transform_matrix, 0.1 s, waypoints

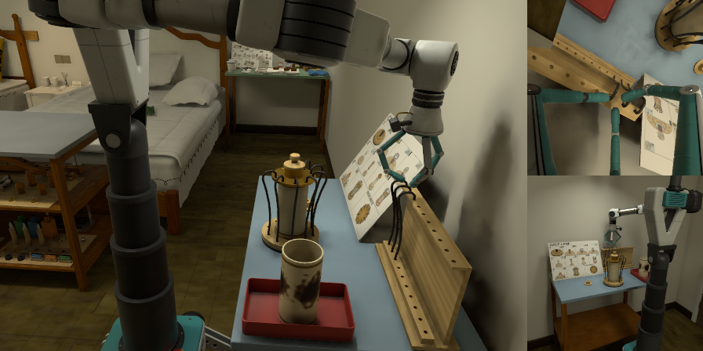R 669 -67 214, 0 0 -100, 4 100 0, 22, tips 0 -18 168, 16 9 167, -15 9 168. Base. Camera 338 -847 601, 0 91 -42, 100 2 2
matrix: -0.999 0.035 -0.003 0.669 0.035 0.999 0.001 -0.067 0.003 0.001 -1.000 0.214; gripper: 0.022; thumb: 0.000 -0.018 0.168; index: 0.016 0.009 0.167; middle: -0.015 0.009 0.168
base: 0.000 0.000 0.000

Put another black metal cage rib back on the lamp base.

matrix: -0.999 0.035 0.003 0.669 0.035 0.999 -0.001 -0.067 -0.003 -0.001 -1.000 0.206; gripper: 0.023; thumb: 0.000 -0.018 0.167; index: 0.016 0.010 0.168
base: 0.000 -0.001 0.000
